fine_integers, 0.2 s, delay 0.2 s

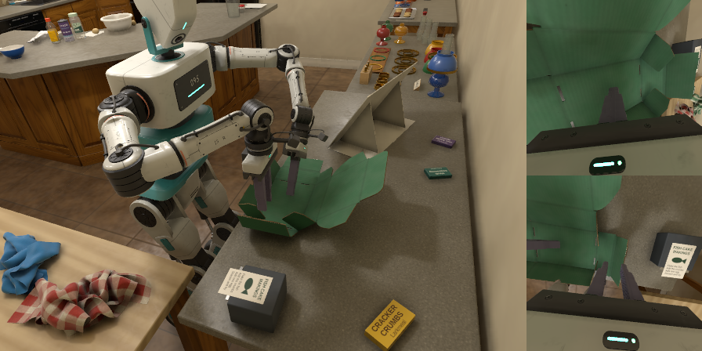R 461 -234 165, 0 0 -100, 3 -100 0, 30. L 464 -26 37, 1 -59 -81, 2 -81 59, 0. Base. Camera 762 -895 781, -33 74 -59, 93 37 -7
46060,-23431,16498,31410,509,53,2971,46389,-2557,3735,25138,331,91,0,0,0,0

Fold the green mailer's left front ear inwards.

45625,-13916,14029,33055,551,18,29,42363,4493,9829,26887,369,98,14,-9,7,3
